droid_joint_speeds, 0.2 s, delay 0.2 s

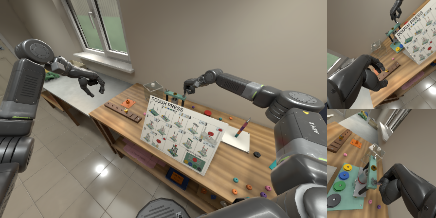R joints 85 55 -88 74 93 -40 -8, 632 -330 213, 16 7 -98, 90 40 18, 0, tips 21 44 81, 16 53 126, 6 43 74, -10 40 66, -22 38 60. L joints 74 24 -31 70 69 -96 -24, 588 175 338, 0 0 -100, -58 82 0, 27, tips 15 -26 125, 24 -68 125, 6 -68 125, -10 -40 66, -21 -39 59. Torso joints 359. Base. Head -15 42. Camera 78 -22 637, 71 -19 -68, -26 -97 0

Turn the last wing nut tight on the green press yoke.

[0.13, -0.09, -0.03, -0.01, -0.04, -0.09, 0.13, 1.00, 0.000, 0.000, 0.000, 0.007, -0.020, -0.006, 0.000, 0.000, 0.000, 0.000, 0.000, 0.000, 0.000, 0.000, 0.000, 0.00, -0.01, 0.00, -0.01, 0.00, 0.00, -0.01, 0.72, 0.000, 0.000, 0.000, 0.000, 0.000, 0.000, 0.000, 0.000, 0.000, 0.000, 0.000, 0.000, 0.000, 0.000, 0.000, 0.000, 0.000, 0.000, 0.00, 0.00, 0.00]
